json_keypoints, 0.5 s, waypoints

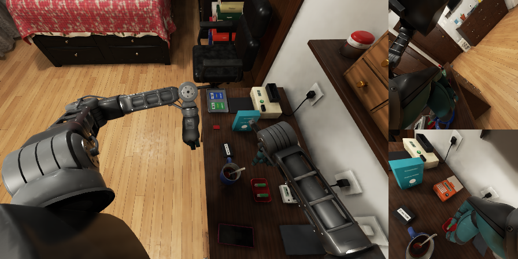R 504 95 200, -34 1 -94, 92 -22 -33, 10, tips 15 29 125, 15 65 125, 7 44 74, -10 40 66. L 337 299 164, 7 -24 -97, 56 81 -16, 0, tips 21 -44 81, 18 -45 124, 6 -44 74, -10 -40 66. Base. Camera 195 56 790, 26 42 -87, 85 -53 0
{"right": {"points": [544.3, 94.5, 312.6, 490.1, 98.7, 204.6, 517.9, 92.0, 194.6], "thumb": [15.1, 29.0, 124.5], "index": [15.3, 64.9, 125.2], "middle": [6.6, 43.7, 74.3], "ring": [-9.9, 40.3, 66.0]}, "left": {"points": [328.7, 328.5, 280.0, 342.4, 307.6, 162.2, 331.3, 291.3, 165.5], "thumb": [21.3, -43.6, 80.5], "index": [17.8, -45.2, 123.6], "middle": [5.9, -43.7, 74.1], "ring": [-9.9, -39.9, 66.0]}, "base": [0.0, 0.0, 0.000]}

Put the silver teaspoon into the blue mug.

{"right": {"points": [559.2, 77.8, 331.5, 505.0, 81.9, 223.5, 532.2, 75.3, 213.7], "thumb": [15.2, 29.4, 124.5], "index": [15.5, 65.3, 125.2], "middle": [6.6, 43.8, 74.4], "ring": [-9.9, 40.4, 65.1]}, "left": {"points": [328.6, 328.4, 280.0, 342.2, 307.6, 162.1, 331.1, 291.3, 165.4], "thumb": [20.9, -44.1, 80.2], "index": [17.3, -48.2, 124.3], "ring": [-10.2, -39.9, 66.6]}, "base": [0.0, -0.1, 0.000]}
